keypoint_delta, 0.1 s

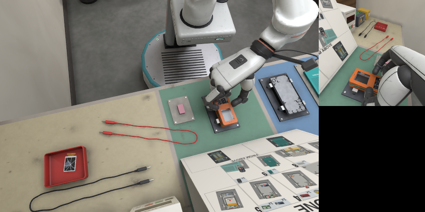R 225 562 209, 7 92 -38, -97 -2 -23, 25, tips 24 35 155, 23 98 157, 9 64 89, -15 61 80, -32 59 73. Camera 605, 1 94 35, 100 -1 0

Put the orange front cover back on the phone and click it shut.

R501501500484499496513499503t500510497i502491497m500500500r500500500l501500501
